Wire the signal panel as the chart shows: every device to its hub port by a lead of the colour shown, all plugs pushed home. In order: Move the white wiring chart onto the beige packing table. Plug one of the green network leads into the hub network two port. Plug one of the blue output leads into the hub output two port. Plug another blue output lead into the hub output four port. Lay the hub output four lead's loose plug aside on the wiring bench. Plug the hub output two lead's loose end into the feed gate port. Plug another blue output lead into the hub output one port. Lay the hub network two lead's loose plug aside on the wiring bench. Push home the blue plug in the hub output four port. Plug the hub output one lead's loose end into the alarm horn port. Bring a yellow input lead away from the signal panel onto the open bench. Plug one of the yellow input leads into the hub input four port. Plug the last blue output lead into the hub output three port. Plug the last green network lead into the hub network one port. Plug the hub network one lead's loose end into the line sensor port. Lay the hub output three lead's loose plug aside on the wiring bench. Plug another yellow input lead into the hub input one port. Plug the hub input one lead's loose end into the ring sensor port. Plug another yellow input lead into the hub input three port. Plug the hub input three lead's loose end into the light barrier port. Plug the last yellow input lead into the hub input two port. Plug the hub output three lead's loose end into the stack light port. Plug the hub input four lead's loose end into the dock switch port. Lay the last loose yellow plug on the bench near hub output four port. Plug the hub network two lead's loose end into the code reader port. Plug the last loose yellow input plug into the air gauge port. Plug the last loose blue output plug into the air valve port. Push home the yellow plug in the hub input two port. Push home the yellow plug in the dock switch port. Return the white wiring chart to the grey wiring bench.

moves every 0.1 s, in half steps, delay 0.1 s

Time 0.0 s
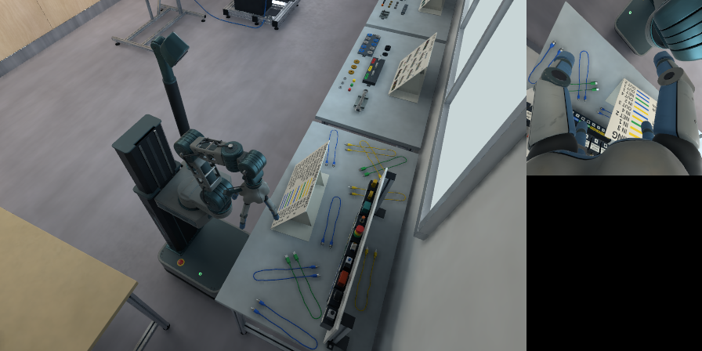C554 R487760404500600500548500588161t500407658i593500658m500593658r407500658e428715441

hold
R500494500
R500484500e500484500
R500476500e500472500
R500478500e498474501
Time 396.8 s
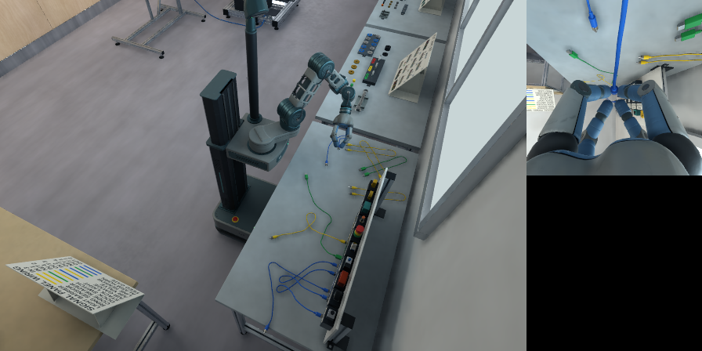C554 R592802523483560422560443444015t500481657i520500657m500515655r484500655e561719570

R484406446497498501500r502500499
R483414434497496501500e454472458
R479424423497496501500e449476464
R477436415497496501500e446482469
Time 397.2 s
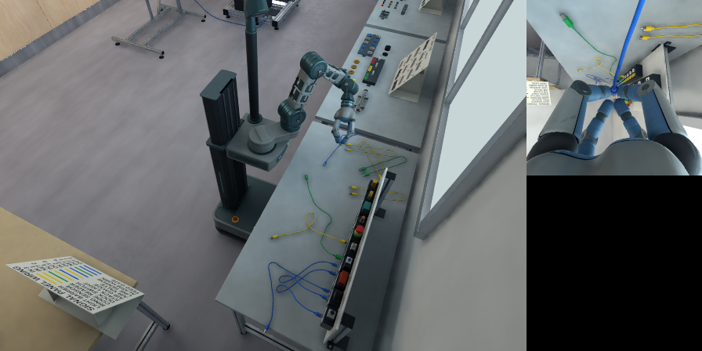C554 R589783510486560421562443446012t500481657i520500657m500512654r486500654e550712560

R472450406496492500500e441484471
R471462399496488500500e437486474
R469476398496486500500e437490469
R468488396496486500500e440496464
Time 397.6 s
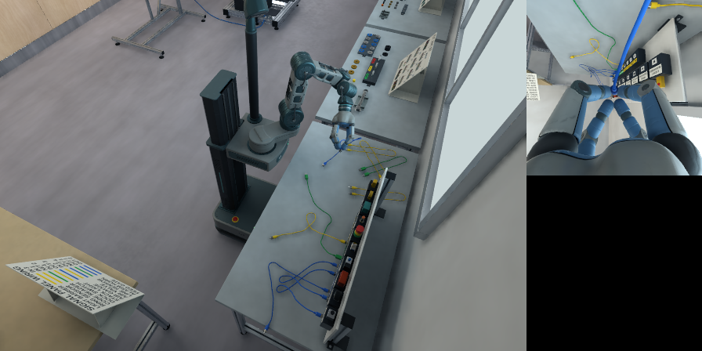C554 R583773490491559420565443450012t500481657i520500657m500512654r486500654e538708553

R467498393496486500500
R467504393496486500500
R466512397496484500500
R468520400496480500500
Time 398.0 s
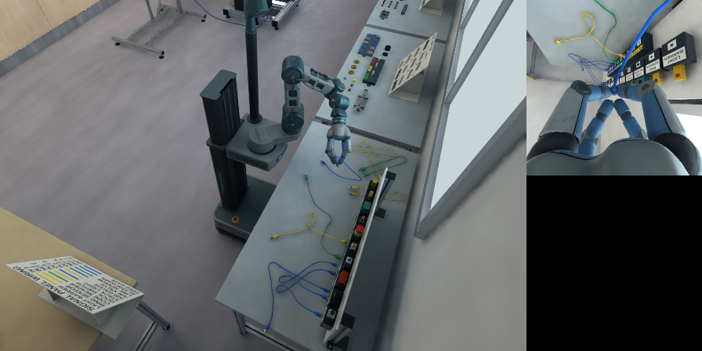C554 R577773468499557418570442459012t500481657i520500657m500512654r486500654e526708545

R471520417496480500500e468508498
R478518436496482498500e492504530
R482516449495484497500e511500541
R481520444495482497500e527498531
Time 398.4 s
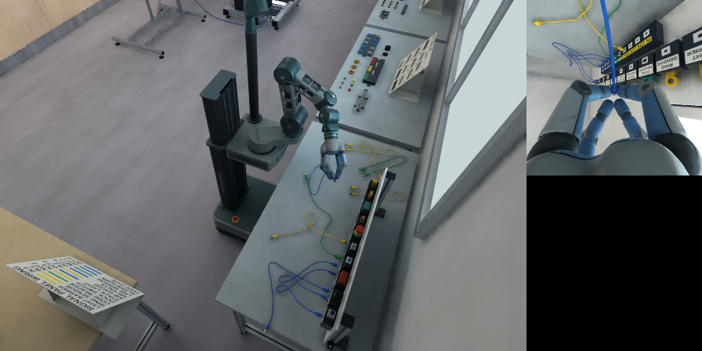C554 R572777452509554416575441470012t500481657i520500657m500512654r486500654e520709545

R477528433495478497500e539496510
R474534425495476497500e547494481
R475542419494474499500e548496439
R475548410492470498500e537498391
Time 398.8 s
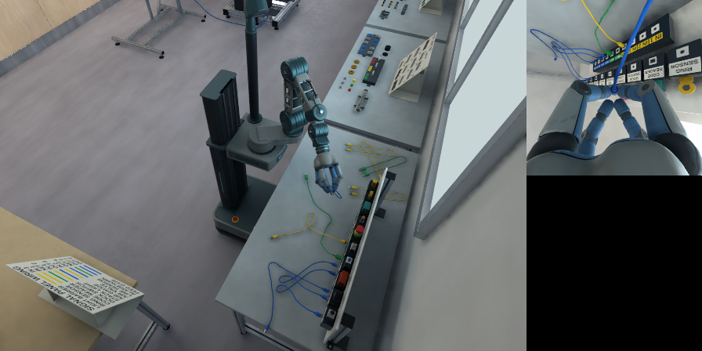C554 R567783437523551417578439484012t500481657i520500657m500512654r486500654e528708546

R477550411492466494500e515506350
R478548416491464491500e479522332
R480544422489464490500e450542329
R485548426489464490500e433562336
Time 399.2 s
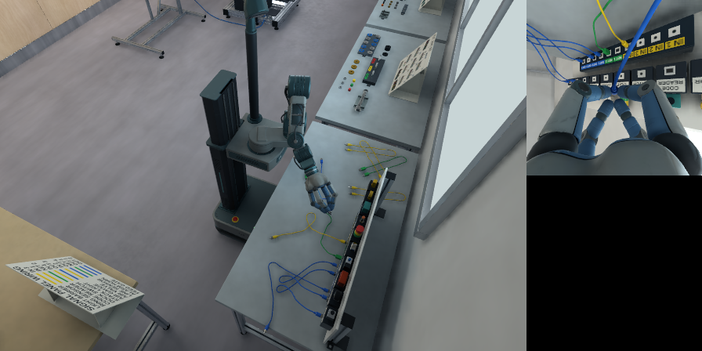C554 R564794419544545422577437507012t500481657i520500657m500512654r486500654e531710518

R487550425489464490500
R490550429489462490500
R494550430489462490500
R495550429491462491500
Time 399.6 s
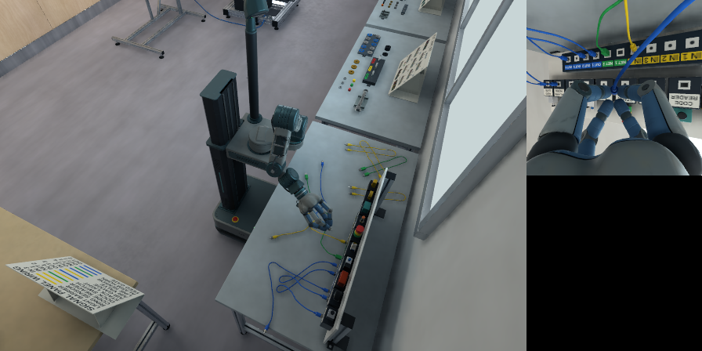C554 R563804404565537434568434531012t500481657i520500657m500512654r486500654e518724487

R500550427493462492500e447596376
R506550427495462491500
R514550440496470494500
R523548458498480495500
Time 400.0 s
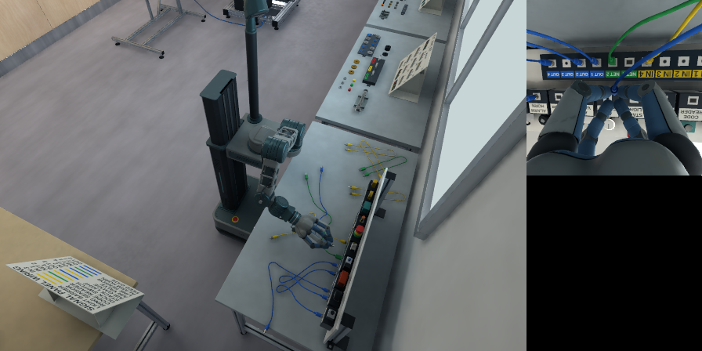C554 R564814389583530453553432551012t500481657i520500657m500512654r486500654e507743461

R529538476497490496500
R525532485
R516520494500500500500
Rt500502499i495501498m500503501r498500501
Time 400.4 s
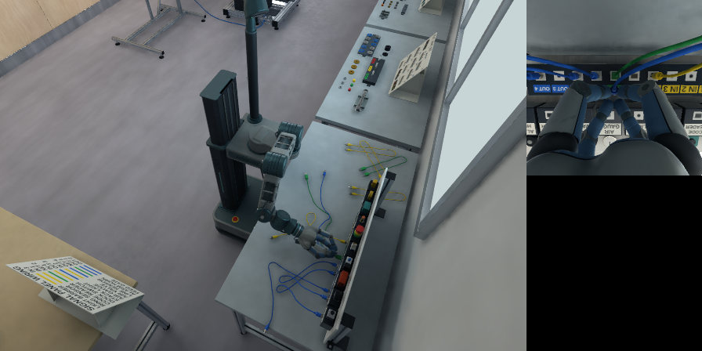C554 R569822385587528459548432555012t500481657i520500657m500512654r486500654e507755451

Ri496501498r497500501
Ri496501498
Ri496501498
Ri495501498
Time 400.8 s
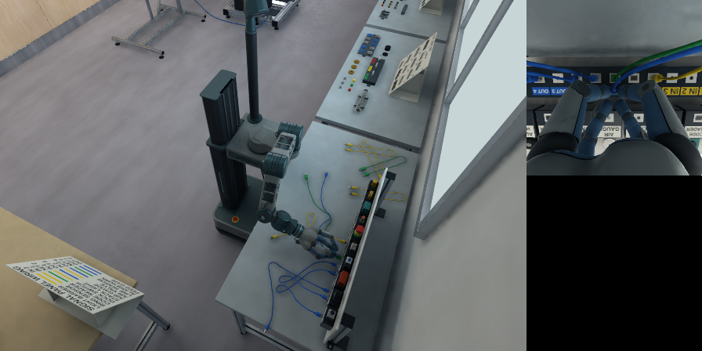C554 R570822385586529459549432555015t500481657i520500657m500515655r483500655e507756451

hold
hold
hold
hold
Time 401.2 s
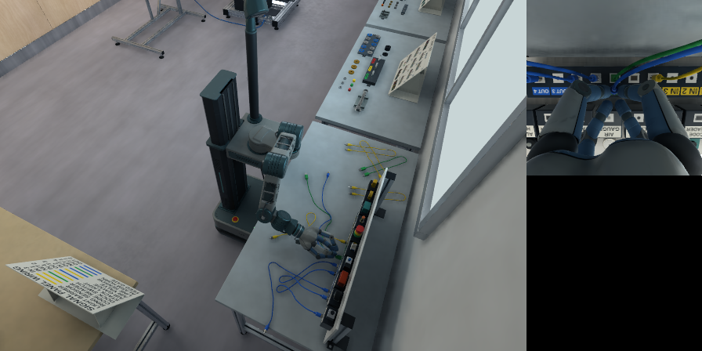C554 R570822385586529459549432555015t500481657i520500657m500515655r483500655e507756451

hold
hold
hold
hold
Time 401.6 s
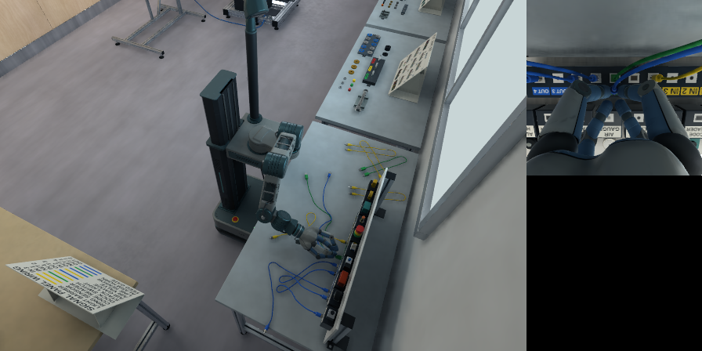C554 R570822385586529459549432555015t500481657i520500657m500515655r483500655e507756451

hold
R508504497499500497500i496501498
R513508495497498496500t500502499i497501499
R511510496t500501500i499500500
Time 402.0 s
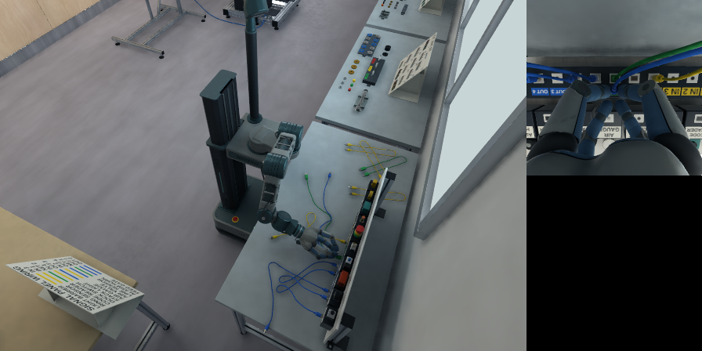C554 R571823384587527459548432555015t500481657i520500657m500515655r483500655e507757450

Rt500499500i501500500m500501500r499500500
R502502501t500499500i501500500m500502500r501500500
Rr501500500
R503504499m500501500r501500500
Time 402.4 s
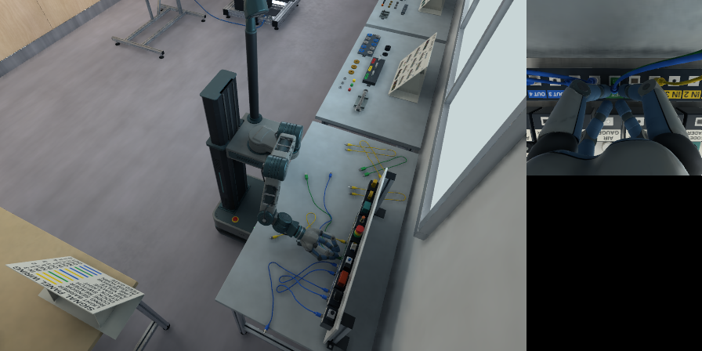C554 R572824384587527459547432556018t500479657i522500658m500516655r483500655e508759449

R503504499
Rr499500500
Rt500499500i500500499
hold
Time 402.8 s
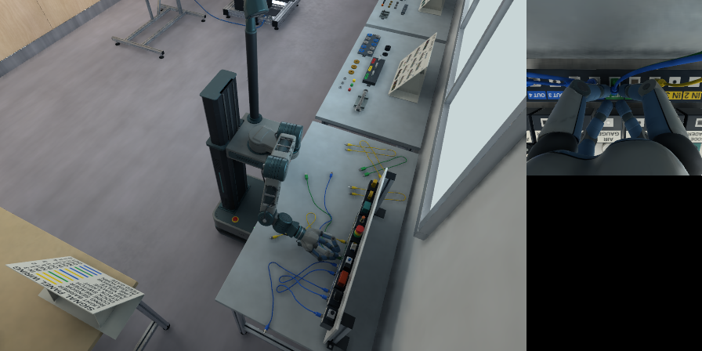C554 R572824384587527459547432556018t500479657i522500658m500516655r483500655e508759449

hold
hold
hold
Rt500501500
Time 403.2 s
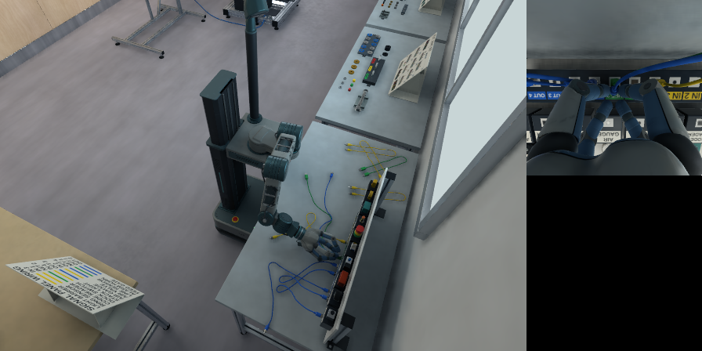C554 R572824384587527459547432556019t500478657i522500657m500516655r483500655e508759449

hold
hold
Ri499500500
Rt500501499
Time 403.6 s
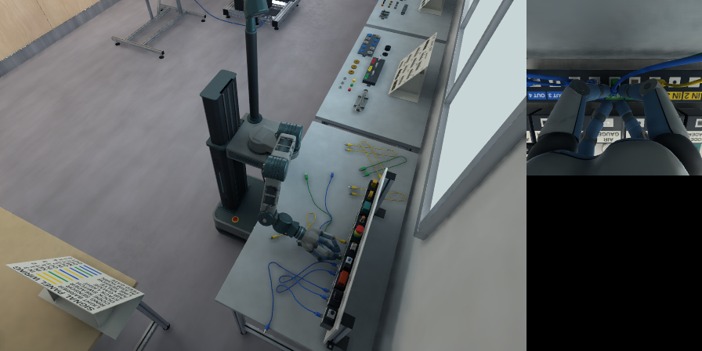C554 R572824384587527459547432556019t500479658i522500657m500516655r483500655e508759449

hold
Ri499500500
hold
Ri499500500
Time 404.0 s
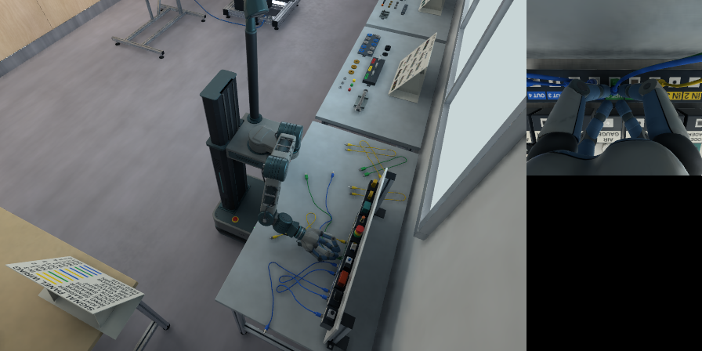C554 R572824384587527459547432556019t500479657i522500657m500516655r483500655e508759449

hold
hold
hold
hold
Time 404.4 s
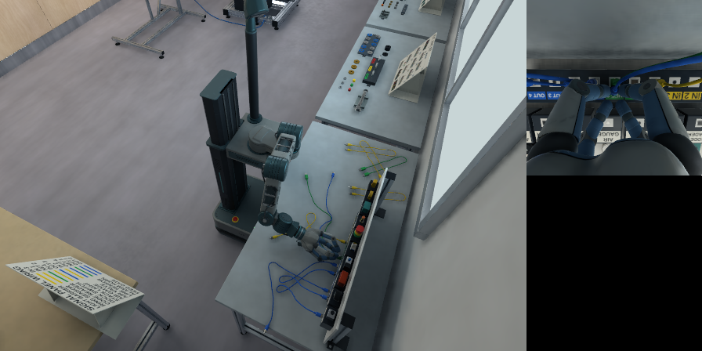C554 R572824384587527459547432556019t500479657i522500657m500516655r483500655e508759449

Ri498500500
Rt500500501
hold
hold
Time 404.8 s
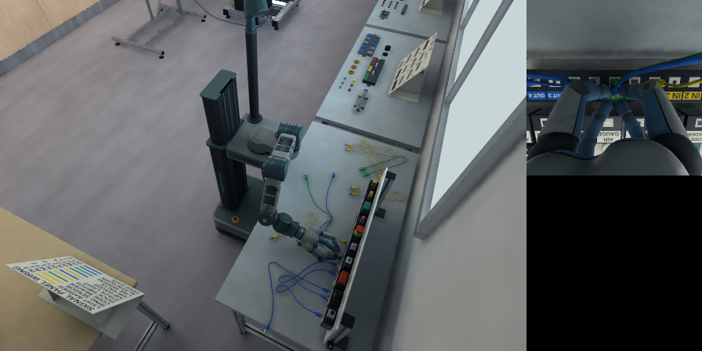C554 R572824384587527459547432556019t500479657i522500658m500516655r483500655e508759449

Rt500501500
hold
Ri499500499
Rt500501499
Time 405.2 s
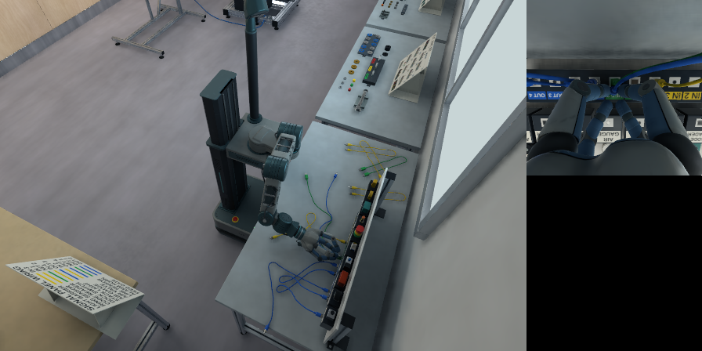C554 R572824384587527459547432556019t500478658i521500658m500516655r483500655e508759449

hold
hold
hold
Rt500502499
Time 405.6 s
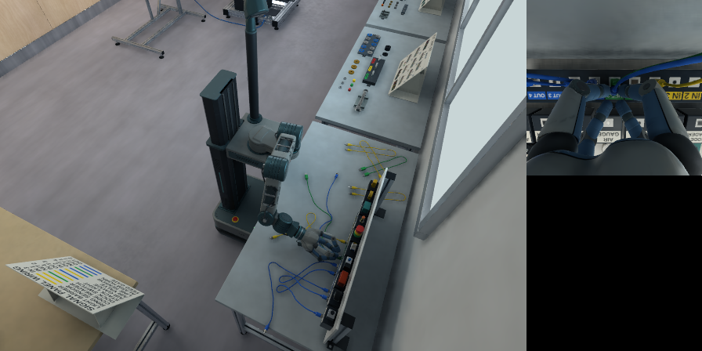C554 R572824384587527459547432556019t500479657i521500657m500516655r483500655e508759449

hold
Ri500500499
hold
Rt500501500
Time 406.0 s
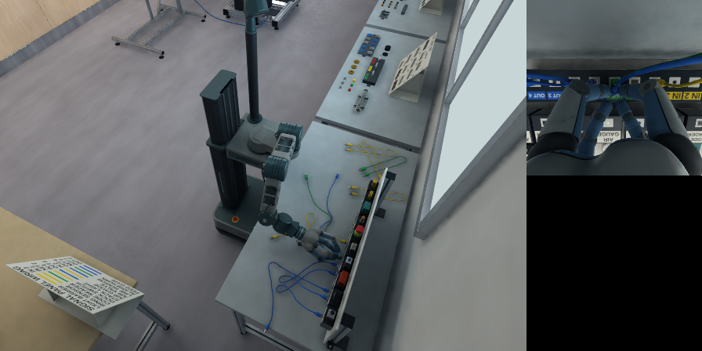C554 R572824384587527459547432556018t500479657i522500657m500516655r483500655e508759449

hold
Ri498500500
hold
hold
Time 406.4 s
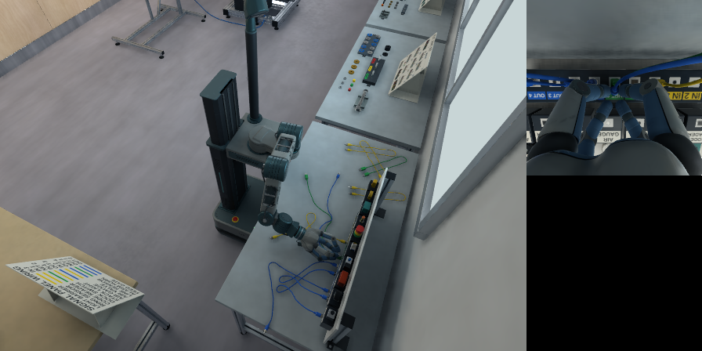C554 R572824384587527459547432556018t500479657i522500657m500516655r483500655e508759449

hold
hold
hold
hold
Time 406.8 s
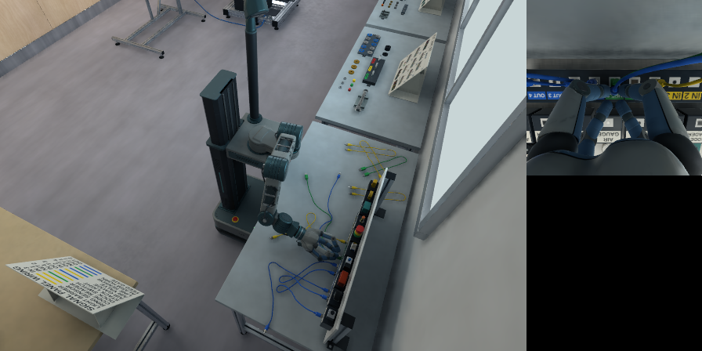C554 R572824384587527459547432556018t500479657i522500657m500516655r483500655e508759449

Ri498500500
Rt500499500i500500501m500501502r500500502
hold
Rt500501500i498500499m500503501r497500501
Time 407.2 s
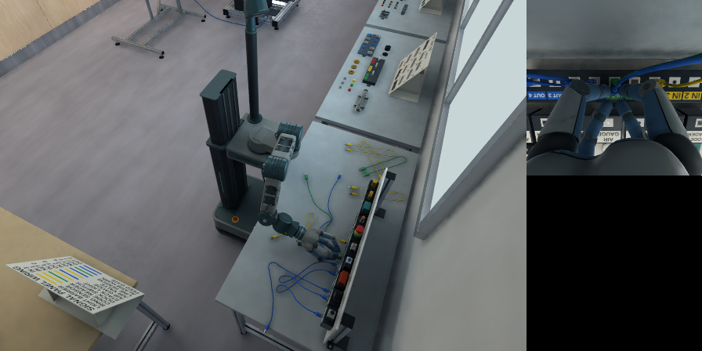C554 R572824384587527459547432556020t500479657i522500658m500517656r482500656e508759449

Rt500504498i493500496m500497498r502500498
Rt500507497i489500495m500493496r506500496
Ri491500496r506500497
Rm500496498
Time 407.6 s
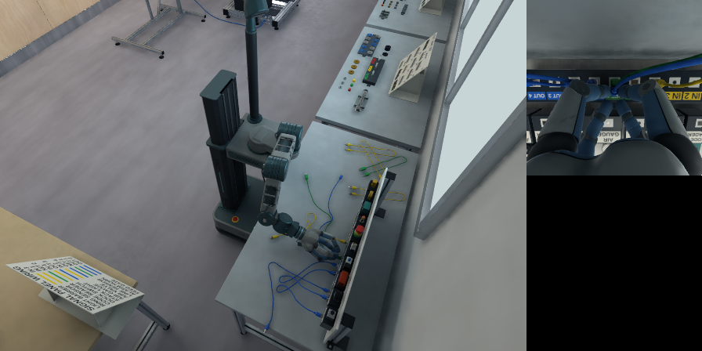C554 R572825384587527459547432556015t500480657i520500657m500514655r485500654e508759449

Rt500505498i493500497
R497498501
R494490504
R489480504502500501500
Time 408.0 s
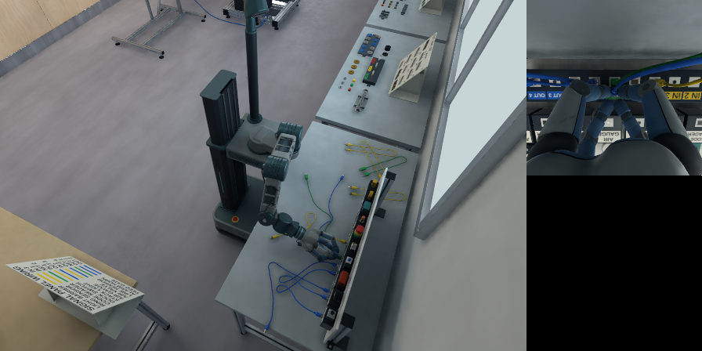C554 R572824384587527459547432556013t500480657i520500657m500512654r487500654e508759449

R485466499503500504500
R477454487504498511500
R468442469506498516500
R462448450510498520500
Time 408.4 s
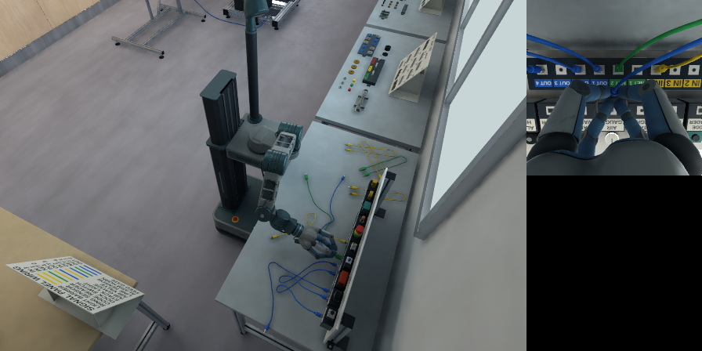C554 R568816382586532460550433555013t500480657i520500657m500512654r487500654e507752451

R459470433512496526500
R461500425512496526500
R467532426510498525500
R480552437507498521500
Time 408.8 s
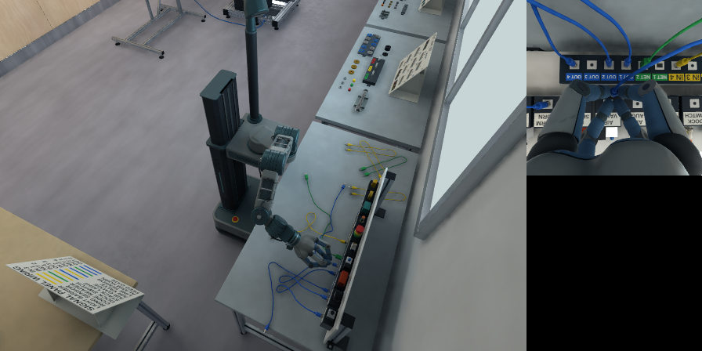C554 R559813368579550466561439551013t500480657i520500657m500512654r487500654e505747447

R491558449506498516500
R500552462506500512500
R508540475
R511526487500502504500
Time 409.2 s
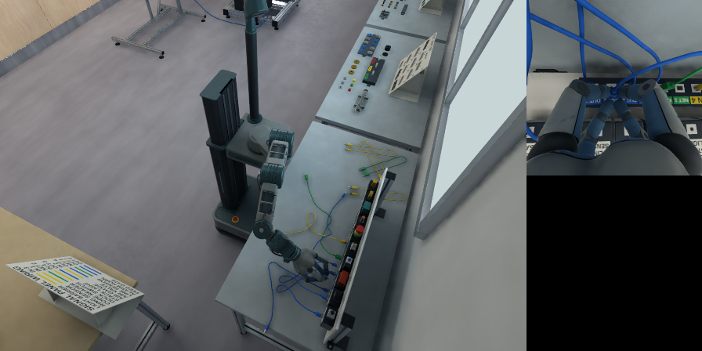C554 R557825358574560470566443549013t500480657i520500657m500512654r487500654e503756437

R505512494
Ri493499497
hold
hold
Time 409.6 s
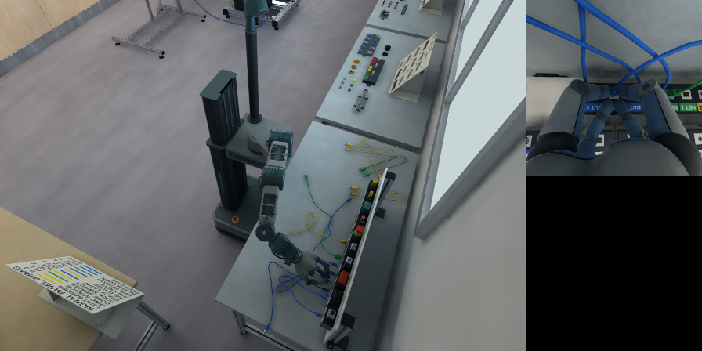C554 R558827357573561469567444548013t500480657i520500657m500512654r487500654e504759436

hold
hold
hold
hold
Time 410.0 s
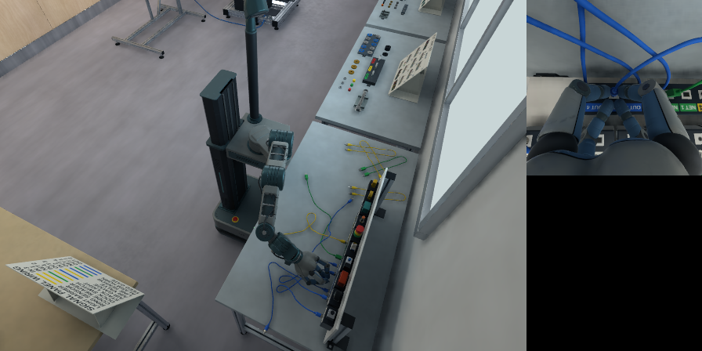C554 R558827357573561469568444548013t500480657i520500657m500512654r487500654e505758436

hold
hold
hold
hold
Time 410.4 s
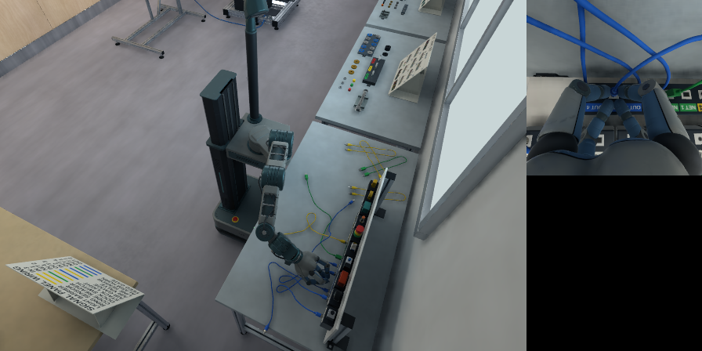C554 R558827357573561469568444548013t500480657i520500657m500512654r487500654e505758436

hold
hold
hold
R505504498501498498500
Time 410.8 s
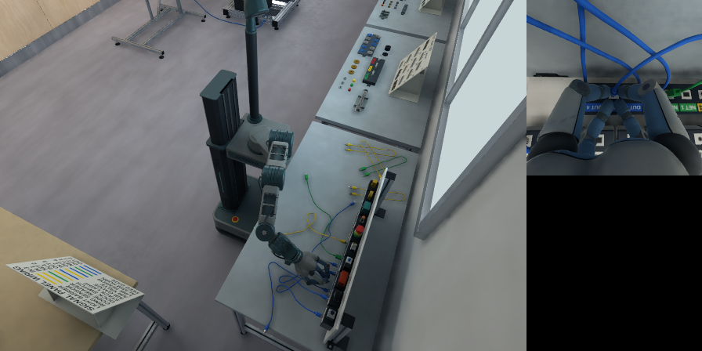C554 R558827357573561469568444548013t500480657i520500657m500512654r487500654e505758436

R510506498t500512494i481500490m500489494r511500494
R511506496t500522487i467500479m500475483r525500483
R508500497t500529481i459500468m500468473r532500474
R504500497i459500468
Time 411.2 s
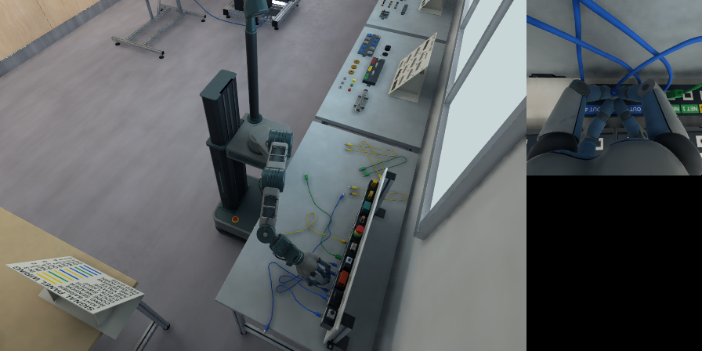C554 R560828357574561470567443549008t500482656i518500656m500508652r490500652e505760435

R501500498m500471475
hold
R502500501498498499500
hold
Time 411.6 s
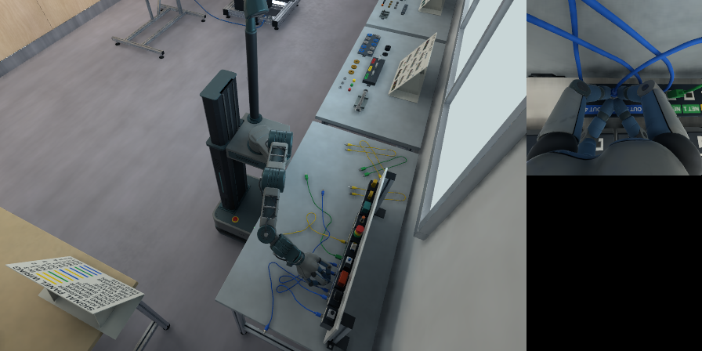C554 R561828356574561470567443549007t500482655i517500656m500507651r491500652e505760435

R500500500500500500500
hold
hold
hold
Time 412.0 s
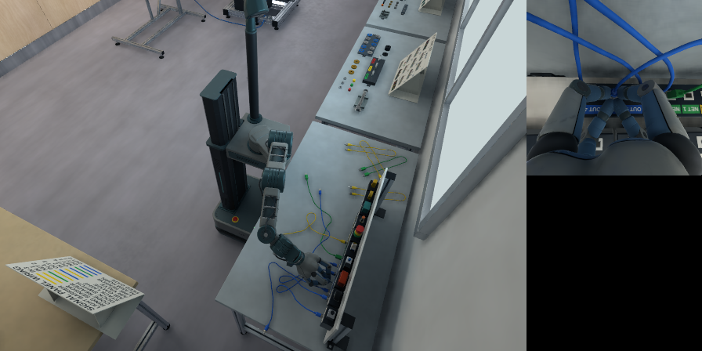C554 R561828356574560470566444549007t500482655i517500656m500507651r491500652e505760435

hold
R503500499
R505500498
R508500497
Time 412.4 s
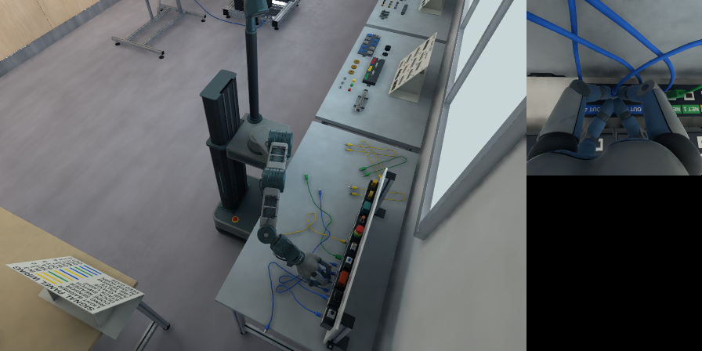C554 R561828356574560470566444549007t500482655i517500656m500507651r491500652e505761435

R508500497
R511498496
R513498495
R518496495
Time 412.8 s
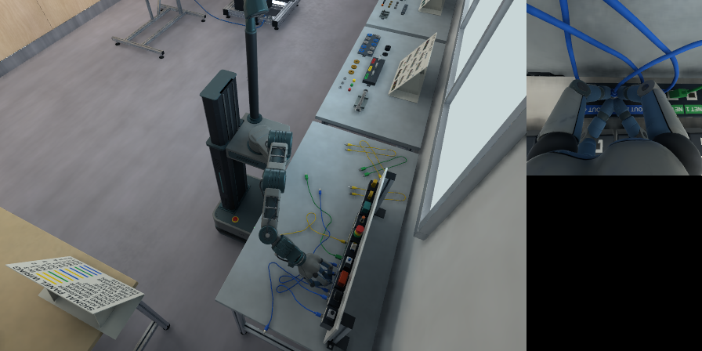C554 R562828356574561470567444549007t500482655i518500656m500507651r491500652e506761435

R521496494
R524496492
R526498492
R528498493
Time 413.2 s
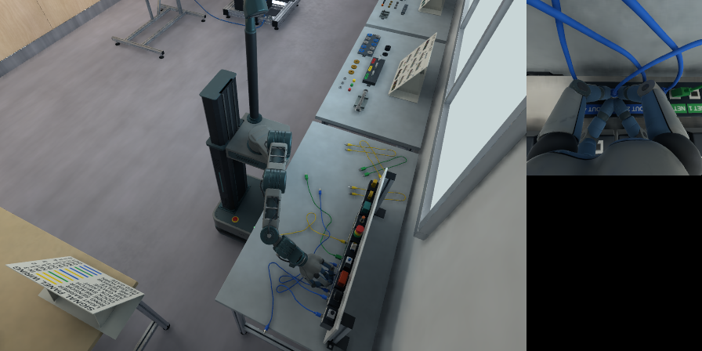C554 R564828355573561470567444548006t500482655i518500656m500507651r491500652e506761434

hold
R521496497
hold
hold
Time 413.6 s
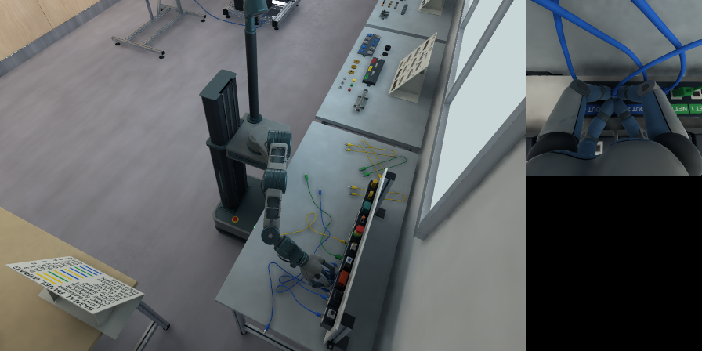C554 R564828355573561470567444548006t500482655i518500656m500507651r491500651e507761434

hold
hold
R514498498t500527483i460500469r529500476
R507500499t500521488i468500477m500479484r521500484
R503500499t500506497i488500493m500499498r502500498
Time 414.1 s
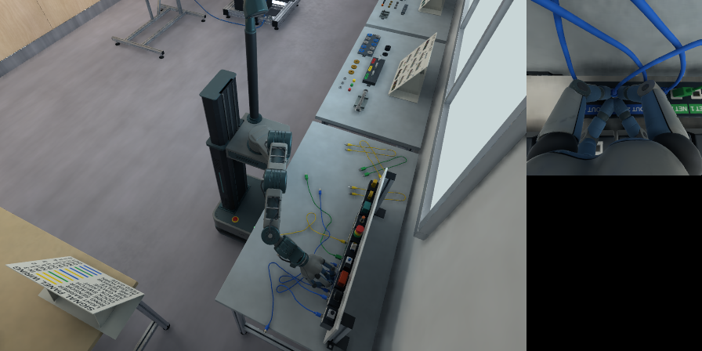C554 R564828355573561470567444548006t500482655i518500656m500507651r491500651e507761434

R502500501t500494501i505500500m500516505r486500505
R502498501t500492502i508500502m500518506r484500506
R502498501t500492502i509500502m500516506r484500506
R502500501t500494502i508500502m500516506r483500507
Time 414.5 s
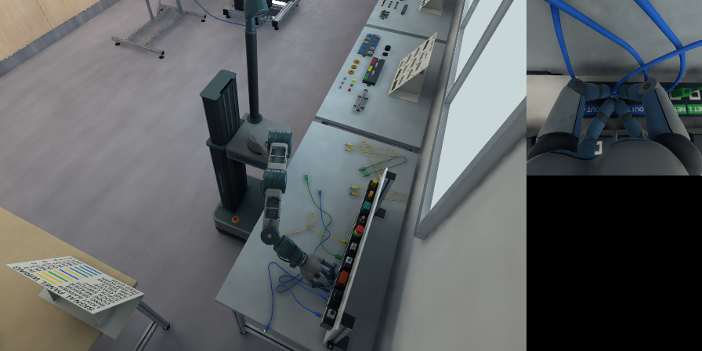C554 R563828355574561470567444549017t500477656i521500656m500513652r487500652e506761434

R502500501m500516506r483500506
R498498504t500497501m500516506r482500507
R493496505m500515505r483500506
R488494510t500499500m500513504r484500505
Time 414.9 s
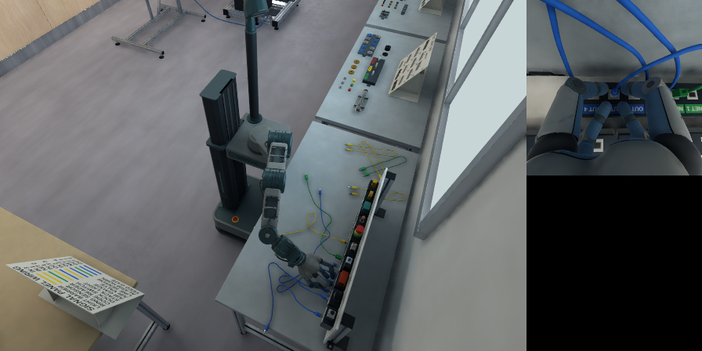C554 R562828356574561470567444549032t500472658i528500658m500523656r479500655e505761434

R478488514
R464472520503504504500t500501500i498500500m500499500
R450458525505510509500t500502499m500493498r503500499
R448442539506514514500m500492498r509500498
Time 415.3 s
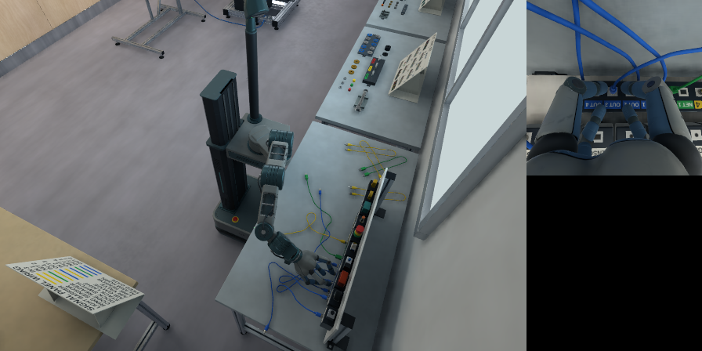C554 R557825358573561469567444548044t500472658i529500658m500534660r464500660e504756437

R448434552509518518500i498500499r510500497
R461436561512522517500t500501500
R479444566515526516500
R496452567515530516500
